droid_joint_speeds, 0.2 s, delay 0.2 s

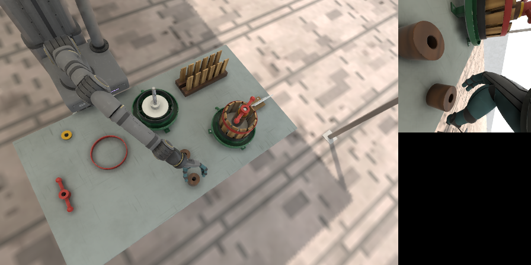R joints -2 72 28 48 2 18 -90, 723 204 830, 60 -16 -79, 26 97 0, 63, tips 13 1 104, 20 78 106, 6 77 105. Torso joints 508. Base. Camera 821 8 1775, -25 32 -92, 56 82 13

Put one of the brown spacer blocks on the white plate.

[0.01, 0.08, 0.03, -0.03, -0.01, -0.04, -0.05, 0.36, 0.001, 0.010, 0.000, 0.000, -0.006, 0.000, 0.000, -0.011, 0.000, 0.000, 0.000, 0.000, 0.00]
